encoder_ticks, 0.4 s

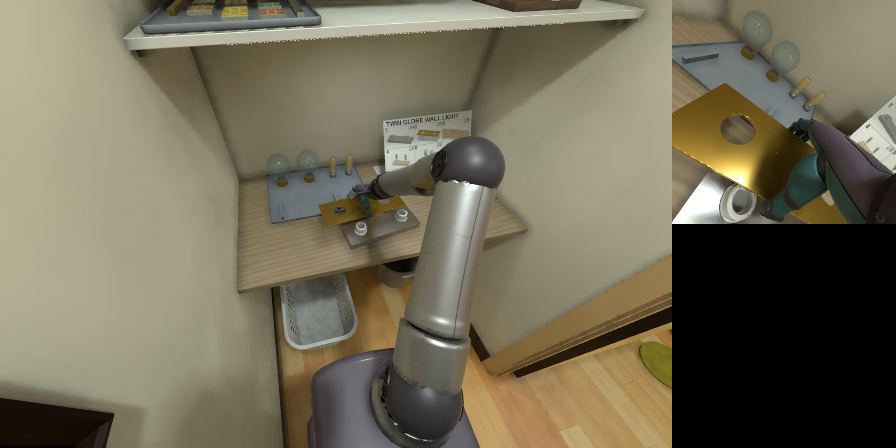R joints 24 48 18 88 13 10 -38, 673 -59 936, 3 0 -100, 98 18 3, 96, tips 15 -7 123, 21 116 117, 4 116 119, -13 117 116, -28 112 97. Torso joints 730. Base. Camera 21 141 1614, 65 -10 -75, -15 -99 0
2316,2596,2258,3048,2193,2161,1619,96,15,-7,123,21,116,117,4,116,119,-13,117,116,-28,112,97,730,0,0,2048

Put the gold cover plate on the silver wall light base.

2511,2622,2381,3092,2151,2166,1493,93,14,18,125,21,105,121,4,108,121,-13,112,117,-28,112,97,731,0,0,2048
